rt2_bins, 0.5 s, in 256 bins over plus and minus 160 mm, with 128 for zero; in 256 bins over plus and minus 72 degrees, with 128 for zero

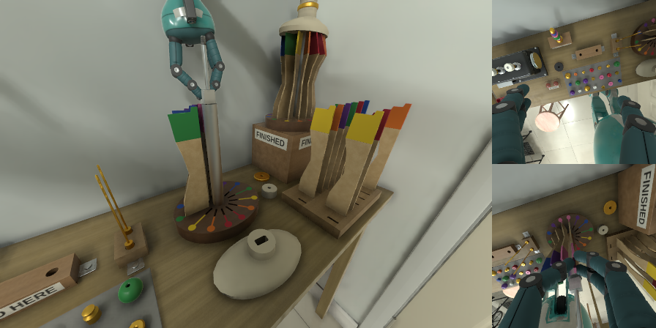R 565 -64 1034, -19 -8 -98, 7 -99 7, 0, tips 0 -7 145, 12 7 146, -12 8 146. L 340 322 1127, 1 0 -100, 0 -100 0, 126, tips 0 75 145, 12 -74 147, -12 -74 147. Base. Head -19 27. Camera 194 -30 1053, 84 -29 -45, -32 -95 0

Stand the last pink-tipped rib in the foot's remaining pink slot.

0 127 128 122 128 128 128 255 128 128 128 128 128 128 128 128 128 128 128 128 128 128 128 0 128 128 128 128 128 128 128 128 128 128 128 128 128 128
